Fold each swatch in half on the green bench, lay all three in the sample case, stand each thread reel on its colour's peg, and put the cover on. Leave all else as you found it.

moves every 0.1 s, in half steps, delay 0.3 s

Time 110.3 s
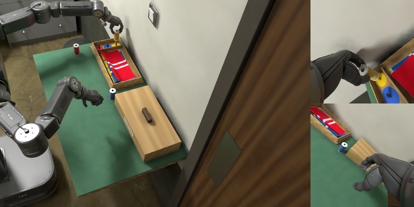C551 R465797480500600500591500541045t513511604i520568605m505568606r492534555l482533550e425748396 L483806624505600502409505459024t513480604i520443605m505444606r491464547l482465543e386765599

L497512497
L497512499
L497512499
L497512499
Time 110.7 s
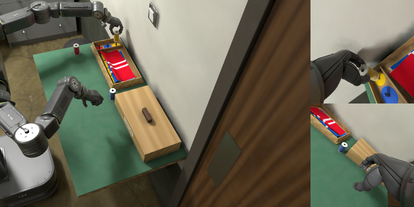C551 R465797480500600500591500541045t513511604i520568605m505568606r492534555l482533550e425748396 L483809624505600502409505459024t513480604i520443605m505444606r491464547l482465543e385766600

L497510499
L496510500
L496510500
L496512500
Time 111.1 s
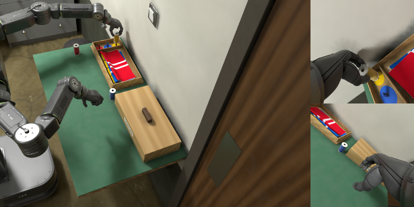C551 R465797480500600500591500541045t513511604i520568605m505568606r492534555l482533550e425748396 L483811624505600502409505459024t513480604i520443605m505444606r491464547l482465543e385767599

L497512499
L497512499
L497512499
L497512499
